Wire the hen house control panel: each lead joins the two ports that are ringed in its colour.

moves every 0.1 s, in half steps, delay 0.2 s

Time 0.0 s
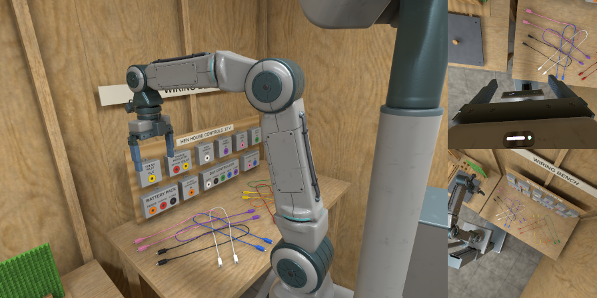C518 R446560419500600500553500585110e523506376

hold
R500500502
R503500503 B500500502
R503500503500502500500 B500500505
R503500503 B501500509
R503500505 B501500512
R506500509500502500500 B501500514
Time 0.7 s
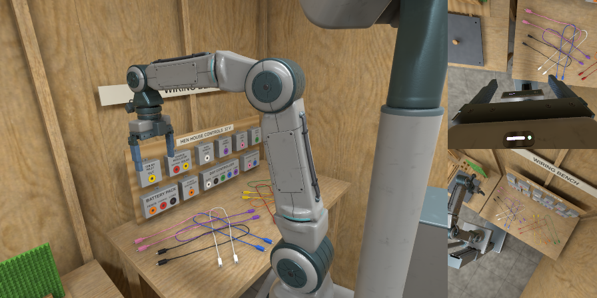C518 R446560419500600500553500585110e523506376

R511500512500504500500 B501500516
R514500515500506500500 B501500518
R513500519500506500500 B501500520
R514500523500506500500 B501500521
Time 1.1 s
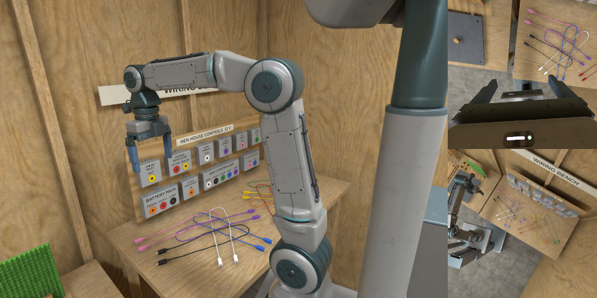C518 R445560417500600500552500586110e522506375

R519500526500506500500 B501500522
R519500528500508500500 B501500524
R520500530500508500500 B501500525
R522498530500510500500 B502500526
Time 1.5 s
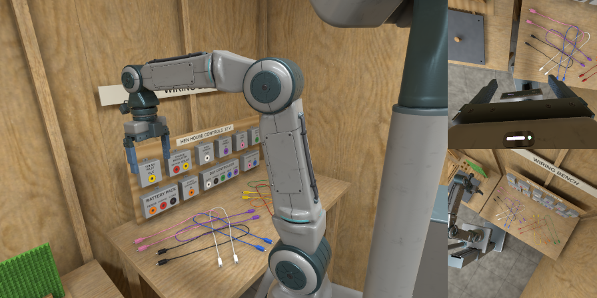C518 R444560416500600499550500586110e522506374

R522500531500510500500 B502500525
R523500535500510500500 B502500525
R523500535500510500500 B501500525
R523498535500510500500 B501500525
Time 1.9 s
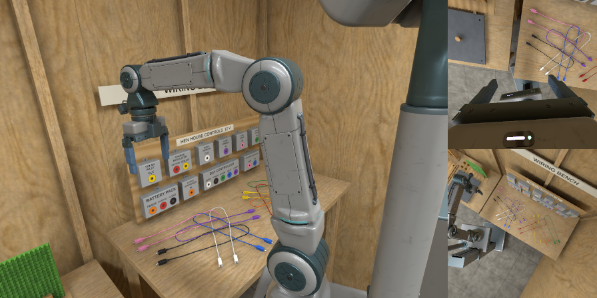C518 R444560415500600499550500587110e521506373

R523500533500510500500 B501500524
R521500534500510500500 B502500523
R520500532500508500500 B502500521
R520500532502508500500 B501500520
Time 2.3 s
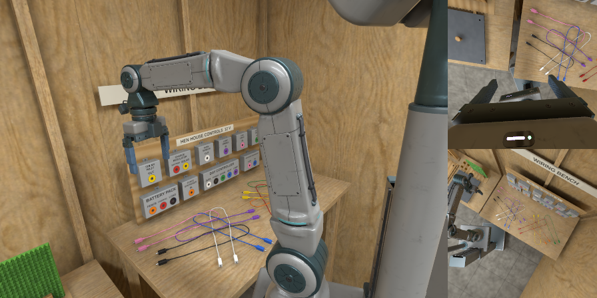C518 R444560415500600499550501587110e521505372

R520500530502508500500 B501500517
R519500528500508500500 B501500516
R517500525500508500500 B501500513
R514500521500506500500 B500500511
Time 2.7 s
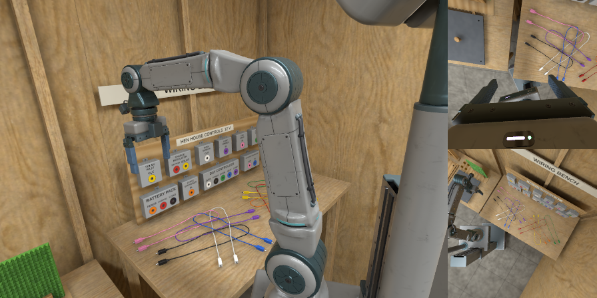C518 R445560416500600500551500586110e520505371

R513498517500506500500 B500500508
R510500516 B500500506
R506500515500504500500
R507500513
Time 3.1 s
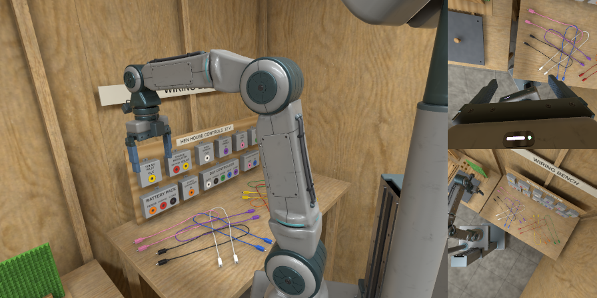C518 R445560417500600499552500586110e520505371

R507500511500504500500 B500500501
R506500509 B501500503
R503500505 B501500505
R503500503 B501500507
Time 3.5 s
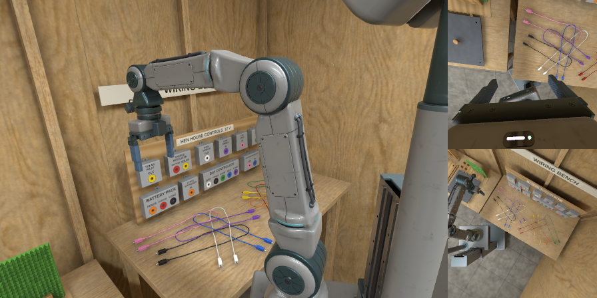C518 R446560419500600499553500585110e520505371

R505500505500502500500 B500500508
R506500509 B500500510
R507500511500504500500 B500500511
R507500513 B501500513
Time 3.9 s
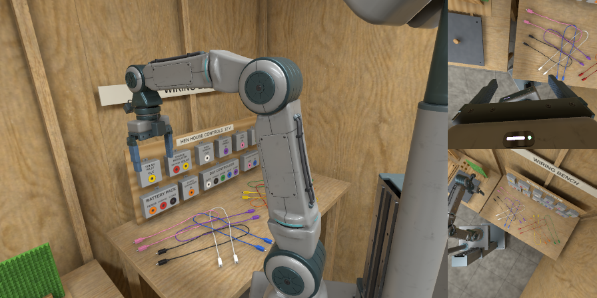C518 R446560418500600499552500585110e520505371

R510500514500504500500 B501500514
R512500515500504500500 B501500515
R513500517500506500500 B501500516
R515498519500506500500 B501500517
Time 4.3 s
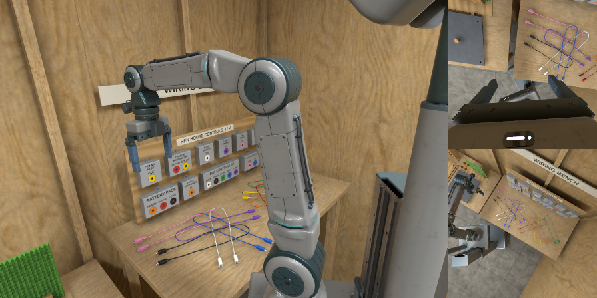C518 R445560417500600499552500586110e519505370

R514500521500506500500 B501500518
R516500523500506500500 B501500518
R517500525500508500500 B501500518
R517500525500508500500 B501500519
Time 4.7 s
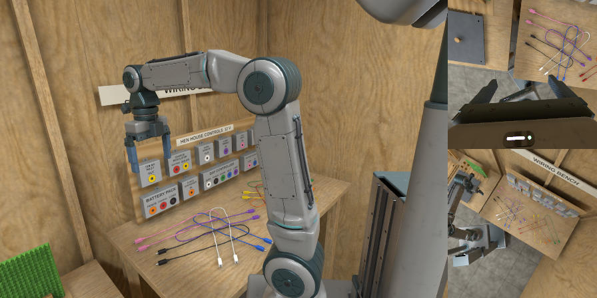C518 R445560416500600499551501586110e519505369

R517500525502508500500 B501500519
R518500524502506500500 B501500520
R518500524500506500500 B501500519
R517500527500508500500 B501500519
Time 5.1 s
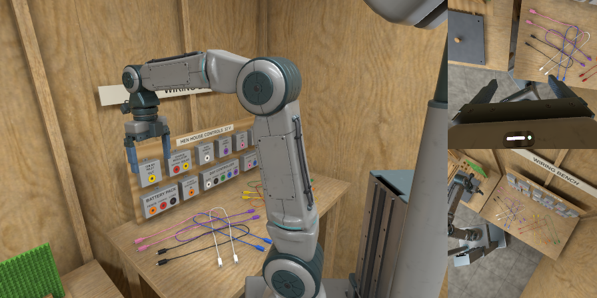C518 R445560416500600500551500586110e519505368

R517500527500508500500 B501500518
R517500527500508500500 B501500518
R517500525500508500500 B501500517
R517500525500506500500 B501500517
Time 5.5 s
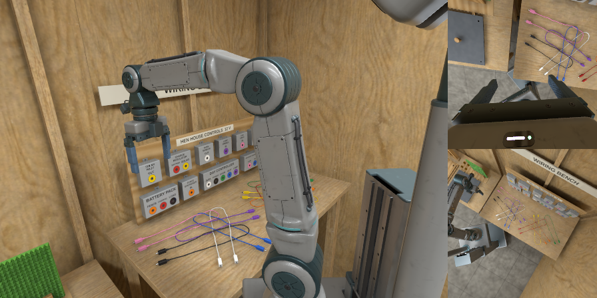C518 R445560416500600500551500586110e518505367

R517500525500506500500 B501500516
R516500523500506500500 B501500515
R514500521500506498500 B501500513
R514500521500506498500 B501500512
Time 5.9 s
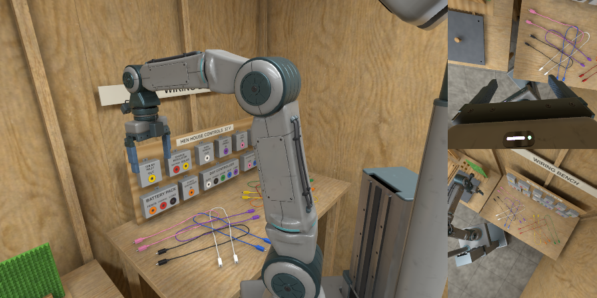C518 R445560416500600500551500586110e518505367

R513500519500506500500 B501500510
R513500517500506502500 B501500509
R510498514 B500500508
R507500513500504500500 B500500507
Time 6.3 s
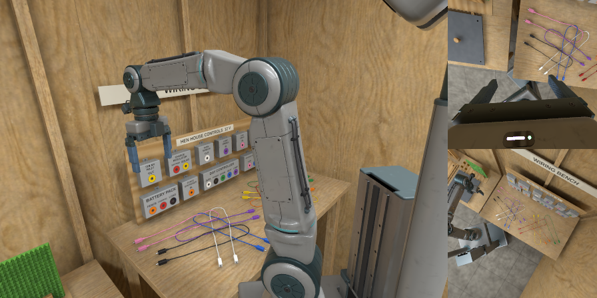C518 R445560417500600499552500585110e517505367

R507500511 B500500505
R506500509500504500500
R504500509
R504500507
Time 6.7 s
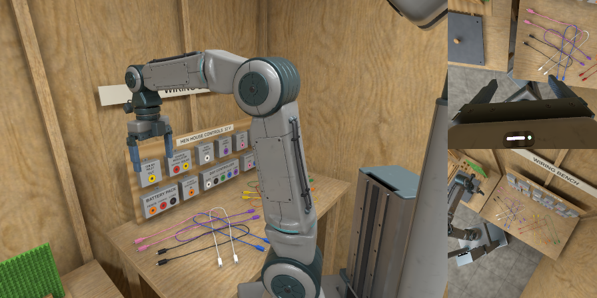C518 R446560418500600499553501585110e517505366

R503500505
hold
hold
hold
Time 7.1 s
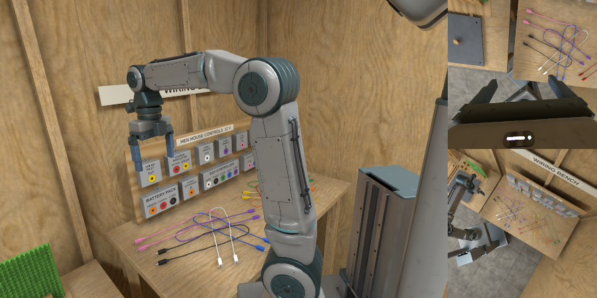C518 R446560419500600499553501585110e517505367

hold
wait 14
B499500502
B495500508
B490500518
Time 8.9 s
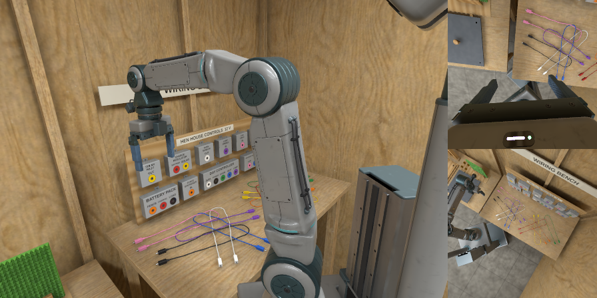C518 R446560419500600499553501585110e517505367

B483500530
B478499540
R500500498 B472499548
B468498556
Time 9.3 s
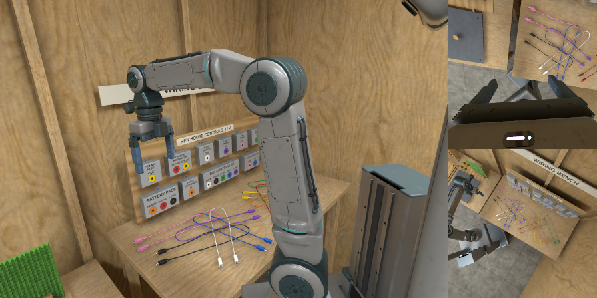C518 R448560413500600499547501588110e523505365

B463498562
B460497570
B456497575
B453496580
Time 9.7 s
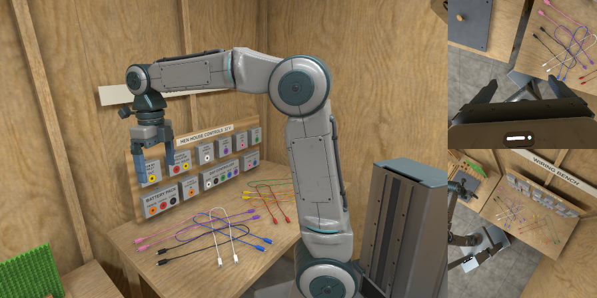C518 R455560397500600499531501595110e536505364

B451496583
R502498500 B450496586
B449496587
B449496587
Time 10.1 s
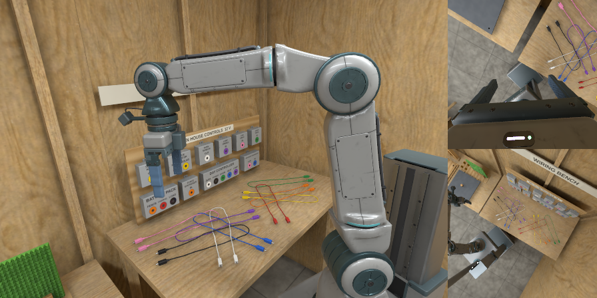C518 R467560379500600499509501600110e554505365

B449496587
B450496585
B452496582
B455496577
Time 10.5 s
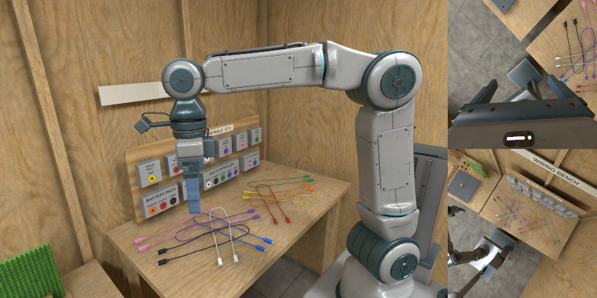C518 R483560365500600500487500599110e569505369

B458497571
B462497564
B466497557
R498502500 B470498550
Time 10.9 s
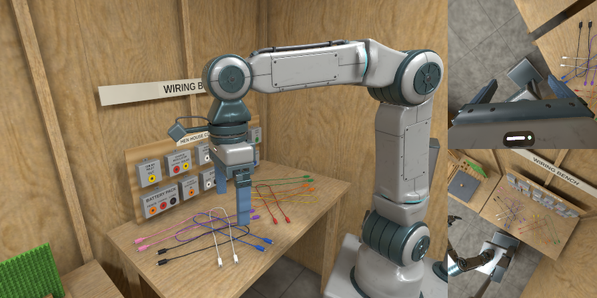C518 R501560355500600500466500594110e584505377

B475498540
B481499530
R498500500 B487499523
B493499513
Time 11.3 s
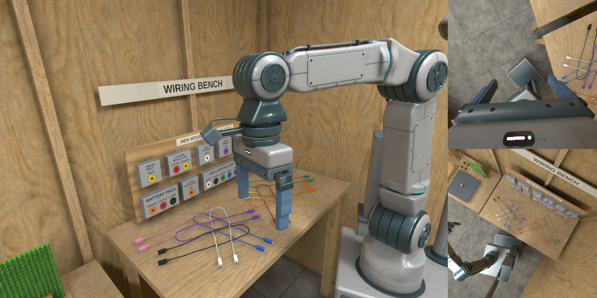C518 R514560351500600500453501588110e595505386

R498500500 B496499503
R498500500 B493499490
B486499474
B477500455
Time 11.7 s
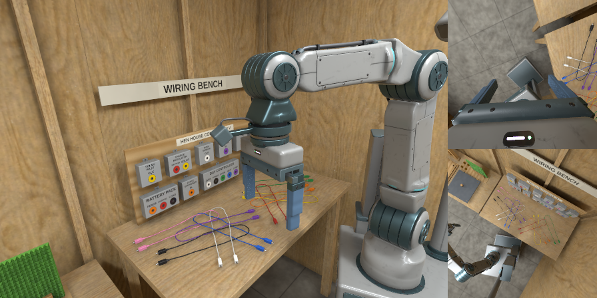C518 R516560351501600500452500588110e596505388

R500498506 B470501437
B464502424
B460503416
B458503413
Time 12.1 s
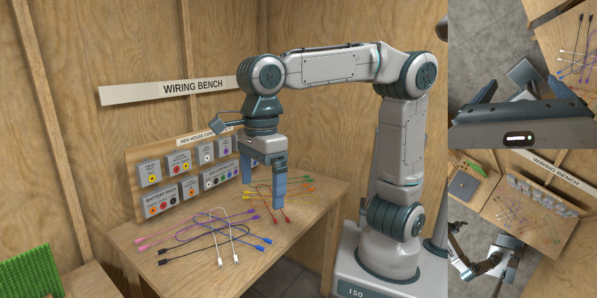C518 R514560375501600500464500593110e599505400

B458503414
R500500500 B461503419
B465503426
B471503438
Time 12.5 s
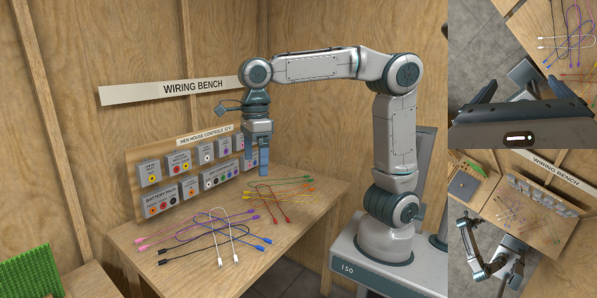C518 R518560413501600499485501599110e605505419

B478502454
R501500496 B486501472
B494501488
R499500494 B500501492
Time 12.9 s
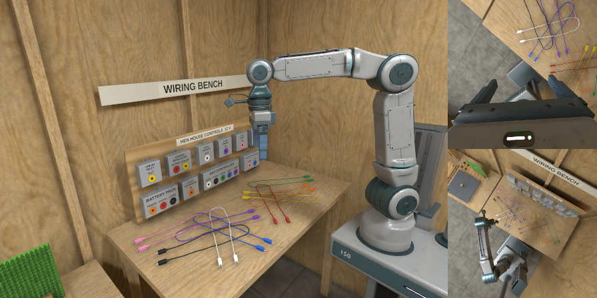C518 R524560435500600499499501600110e611505429

B503501483
R498500500 B505501468
B507501453
B508501442
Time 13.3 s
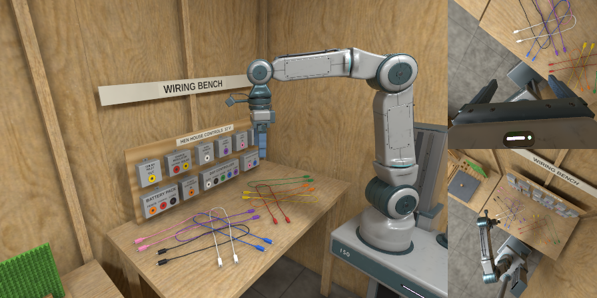C518 R523560439500600499503501600110e610505429

B509500433
R500500502 B510500425
B511500419
B512500415
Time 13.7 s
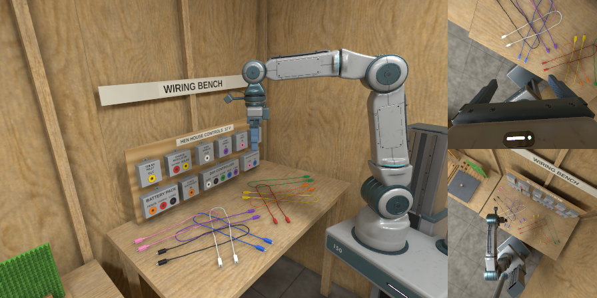C518 R522560458500600499521501598110e606505433

R500500502 B512500414
B512500415
B511500417
B510500422
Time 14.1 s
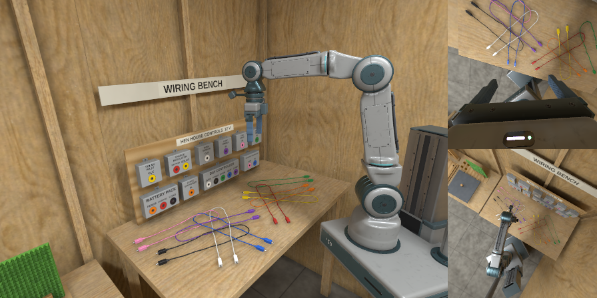C518 R526560482500600499543501590110e602505438

B509500430
B509500440
R500500498 B507500451
B506500463
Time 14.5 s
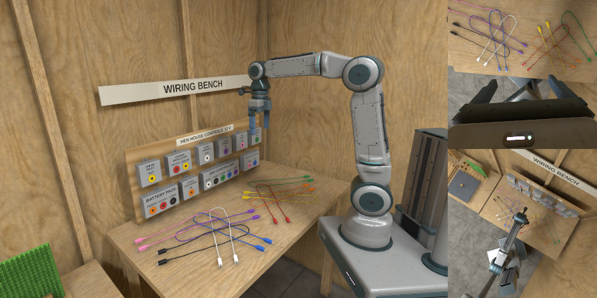C518 R533560501500600499559501580110e599505443

R500500498 B503501476
hold
R497500497
hold
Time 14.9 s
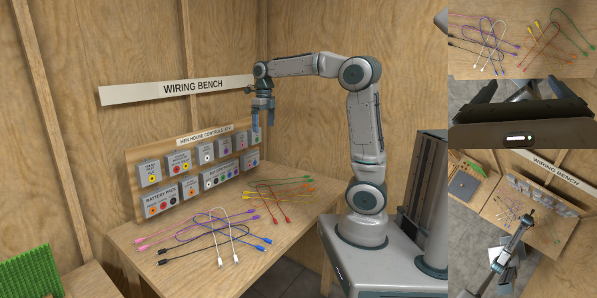C518 R537560508500600499566501575110e599505445

hold
hold
hold
hold
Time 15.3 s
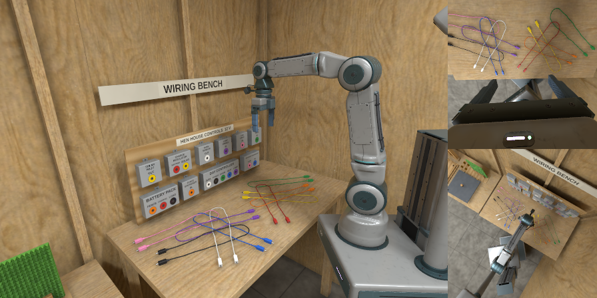C518 R537560507500600499565501576110e599505445

R493502506505500505460 B500500500
R487506514511502512460
R479510522518502520460
R472514528523504527460
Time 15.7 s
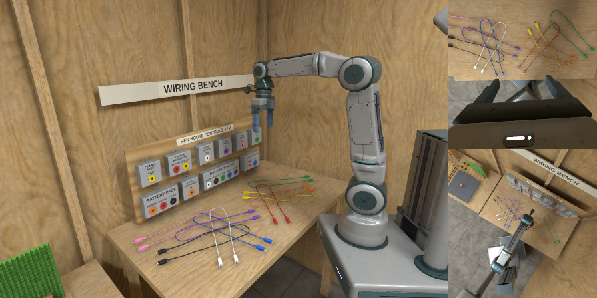C518 R536560508498600502565500576083e599505445

R465516534529504532500
R462518536534504535500
R460518539536504536500
R460518539534504537500
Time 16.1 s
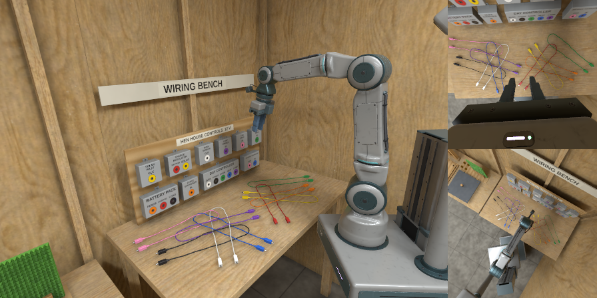C518 R529564515477595521567500574030e605504440

R464516536531502533500
R469514531528502528500
R477510522522502521500
R483506515514502515500
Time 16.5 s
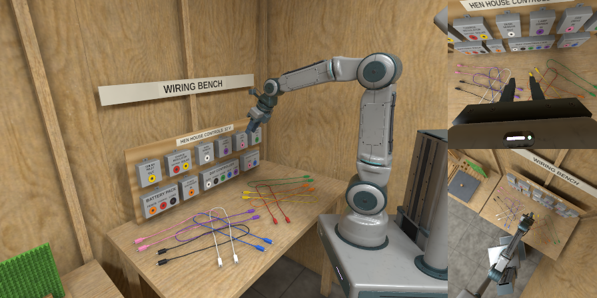C518 R522567522457581541569500572030e609504438

hold
R497502503503500503500
hold
hold
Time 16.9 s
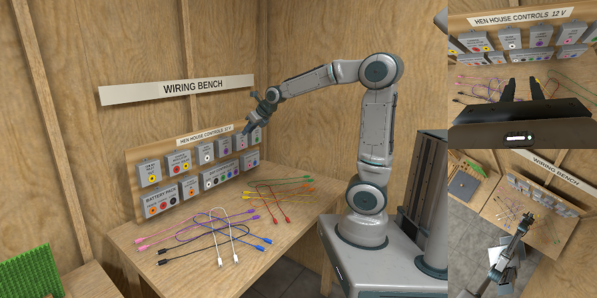C518 R519568524452575546570500572030e610504438

hold
R497508488500490500500
R495518472500480498500
R491530457500468498500
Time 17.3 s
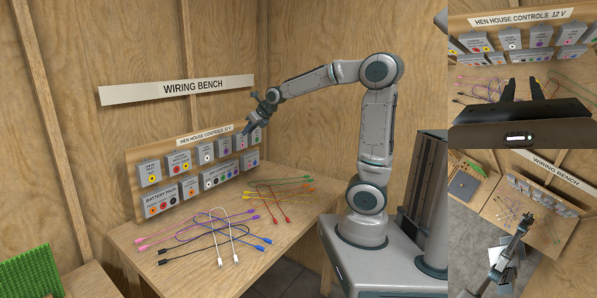C518 R519568524452574546569500572030e610504438

R488538445500458498500
R486548436498448499500
R486552429497444497500
R484552430499442496500
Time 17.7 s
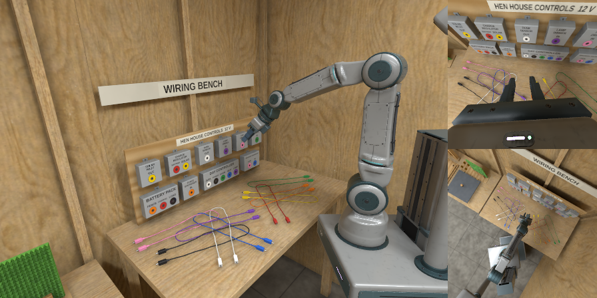C518 R517576513442575530546500589030e612504437

R484552428500442498500
R484552428500442498500
R486552427501442498500
R484552428501442496500
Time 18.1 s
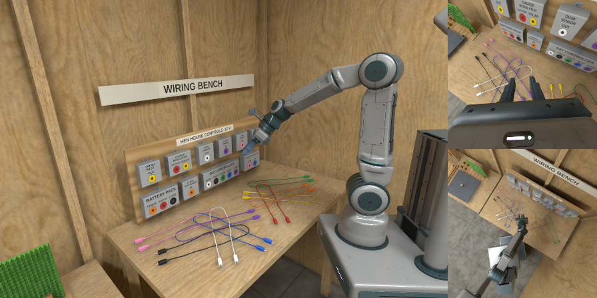C518 R514587499436577505508500600030e609504440

R486554427501442496500
R484552428501442498500
R486552427501442498500
R486552427501442498500
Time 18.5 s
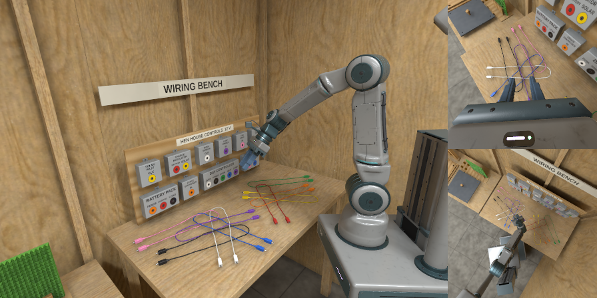C518 R511597484441578481468500595030e600505443

R484552428501442498500
R484552428501444498500
R486552427501444498500
R486552427501444498500
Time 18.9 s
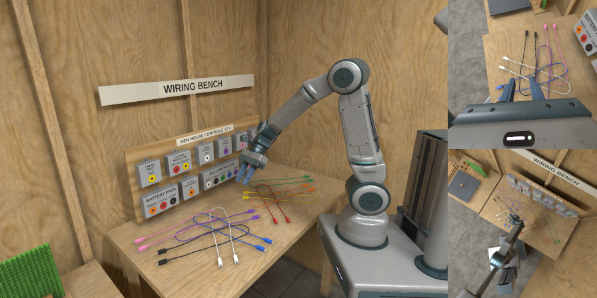C518 R508608469454579460434500575030e587508446

R484552428501442498500
R484552428503442497500
R486552427504444499500
R486554427502444500500
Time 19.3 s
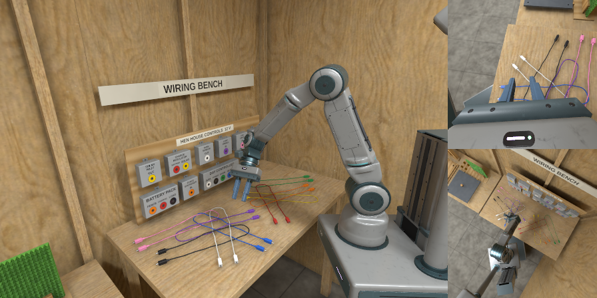C518 R505618455474580446410500543030e574512447

R486556429502444500500
R485570434502448500500
R487582439502454500500
R491588457502466500500
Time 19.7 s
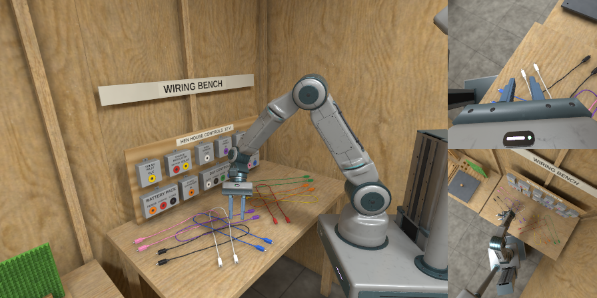C518 R503628442494581442401500510030e564517447

R494584475502480501500
R498566490500490502500
R499546496
R498524500
